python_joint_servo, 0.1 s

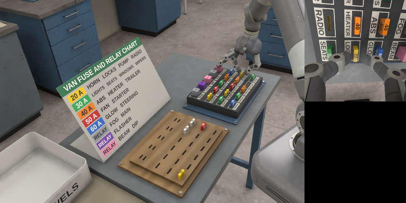R joints 21 39 -17 90 5 59 -82, 594 -320 56, 10 4 -99, 94 33 10, 14, tips 0 -19 175, 30 108 169, 0 18 177, -30 106 170. Torso joints 722. Camera -207 689 799, 69 -43 -58, -58 -81 -9
arm.servo_j([0.361, 0.685, -0.303, 1.568, 0.085, 1.028, -1.438])
arm.gripper.move(0.014)
arm.move_thumb(0.000, -0.019, 0.175)
arm.move_index(0.030, 0.108, 0.169)
arm.move_middle(0.000, 0.018, 0.177)
arm.move_ring(-0.030, 0.106, 0.170)
torso.move(0.722)

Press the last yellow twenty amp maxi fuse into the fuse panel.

arm.servo_j([0.329, 0.615, -0.315, 1.612, 0.054, 1.055, -1.417])
arm.gripper.move(0.017)
arm.move_thumb(0.000, -0.020, 0.175)
arm.move_index(0.030, 0.120, 0.160)
arm.move_middle(0.000, 0.019, 0.178)
arm.move_ring(-0.030, 0.119, 0.161)
